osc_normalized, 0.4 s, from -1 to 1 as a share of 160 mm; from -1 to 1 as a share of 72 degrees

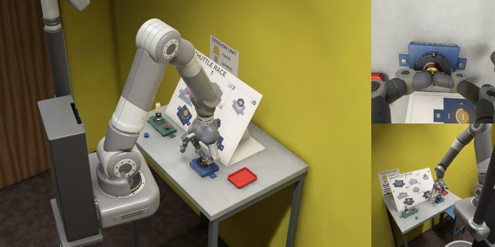R 406 151 899, 0 0 -100, -26 96 0, 0, tips 0 -13 157, 30 95 177, 0 9 159, -30 95 176. Camera -224 -1346 2263, 28 75 -60, 94 -35 0

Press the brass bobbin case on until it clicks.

[0.001, 0.000, -0.043, 0.000, 0.000, 0.000, 1.00, 0.000, 0.000, 0.000, 0.000, 0.000, 0.000, 0.000, 0.000, 0.000, 0.000, 0.000, 0.000]
